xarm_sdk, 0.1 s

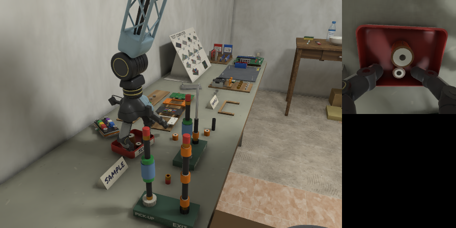R 702 279 30, 1 -5 -100, 3 -100 5, 48, tips 0 -40 176, 30 124 158, 0 31 178, -30 125 157. Camera 180 830 499, 51 -74 -43, -82 -57 0
arm.set_servo_cartesian([701.6, 279.2, 30.2, 177.0, -0.2, 1.9])
arm.set_gripper_position(267)
arm.move_thumb(0.0, -40.2, 175.7)
arm.move_index(30.3, 124.1, 157.6)
arm.move_middle(0.0, 30.9, 178.4)
arm.move_ring(-30.3, 125.0, 156.7)

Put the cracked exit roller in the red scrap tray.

arm.set_servo_cartesian([701.6, 278.9, 39.6, 176.9, -0.2, 1.9])
arm.set_gripper_position(245)
arm.move_thumb(0.0, -35.1, 175.7)
arm.move_index(30.3, 124.6, 157.4)
arm.move_middle(0.0, 31.5, 178.3)
arm.move_ring(-30.3, 124.2, 157.3)
